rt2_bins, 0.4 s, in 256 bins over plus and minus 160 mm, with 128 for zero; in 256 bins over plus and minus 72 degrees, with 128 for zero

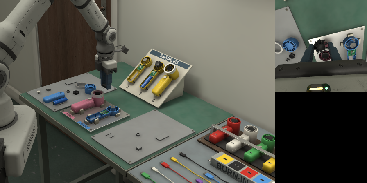R 514 -343 87, 1 0 -100, -85 -53 -1, 39. Base. Camera -1230 -451 942, 89 -1 -45, 0 -100 2

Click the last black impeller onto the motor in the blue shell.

0 64 108 123 128 128 121 173 128 128 128
